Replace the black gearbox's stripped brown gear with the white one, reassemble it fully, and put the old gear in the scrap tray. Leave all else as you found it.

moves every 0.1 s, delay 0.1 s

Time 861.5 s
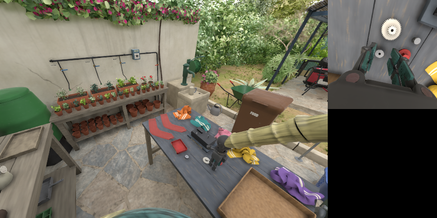C534 R589684360500600500583500556031e626536291

R493472559e486508515
R492474560e484512518
R492476561e482516520
R493479561e478519523
R493486563
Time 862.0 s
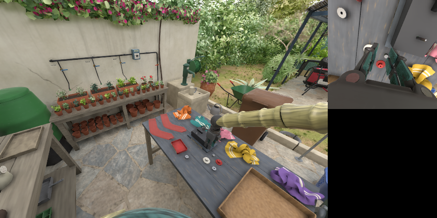C534 R586669391499600500583501556031e617543301

R492493564
R492500560
R493503552
R495503538
R497502523
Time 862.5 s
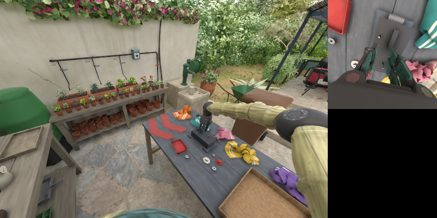C534 R582667422499600499583501556031e600563314

R499502510
R500501503
hold
R499500500
R500500500
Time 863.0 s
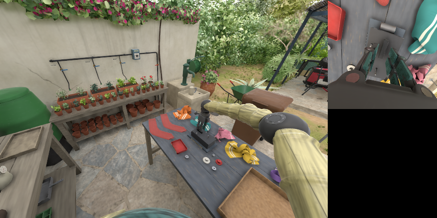C534 R581667426500600500583500556031e598565316

hold
hold
R501501500
hold
hold
hold
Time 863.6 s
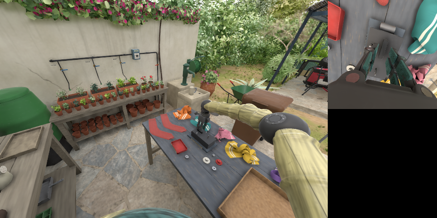C534 R582667426500600500583500556031e598565316

R500508499
R500516499
R499520499
R500516500
R500510500
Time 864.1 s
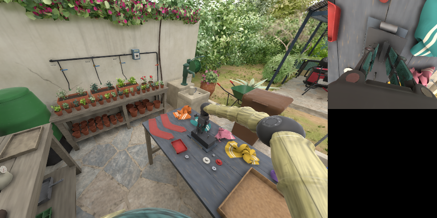C534 R582675426500600500583500556031e598570316

R500504500
hold
R500500500500500500477
hold
hold
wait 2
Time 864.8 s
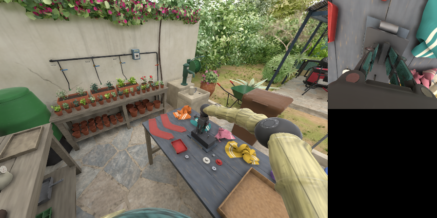C534 R582676426500600500583500556031e598571317

hold
hold
hold
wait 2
R500492500
R500484500e500486498
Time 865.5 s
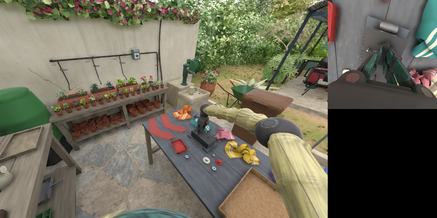C534 R582676426500600500583500556014e598570316

R500475500
R499470499
R500466499
R500467499
R500467500
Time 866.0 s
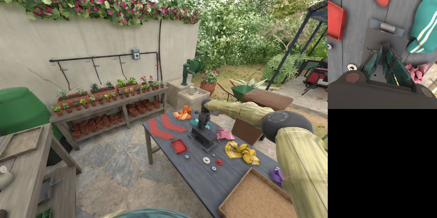C534 R582661426500600500583500556014e599559314

R498470496
R495477484
R492487469e515465484
R489498453
R486507443
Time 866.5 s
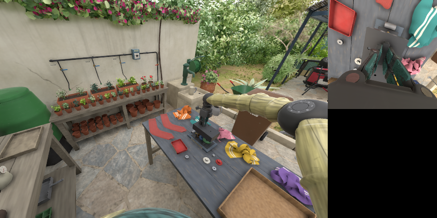C534 R579650417500600501583500556014e606543307

R485515440
R485520441e513475482
R485523442
R485524442
R485524441
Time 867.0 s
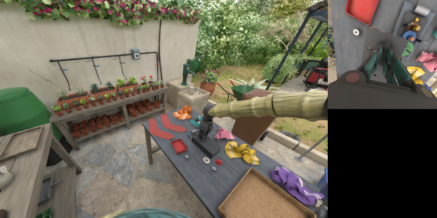C534 R571660385500600501583500556014e613530297

R485525441e498484493
R486526444e493486497
R486527449e490491502
R490528463e490500507
R495527480e491508510
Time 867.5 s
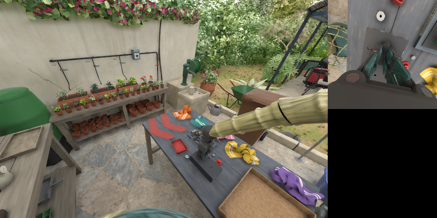C534 R563676355500600501583500556014e610524297

R498523492
R499515498
hold
R499501500
hold
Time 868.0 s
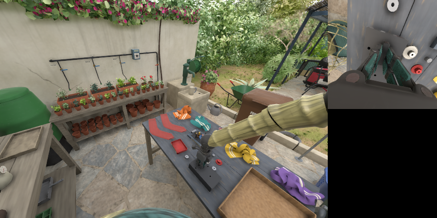C534 R563683353500600500583500556014e608527300

R500500500
R500500500500500500517
hold
hold
hold
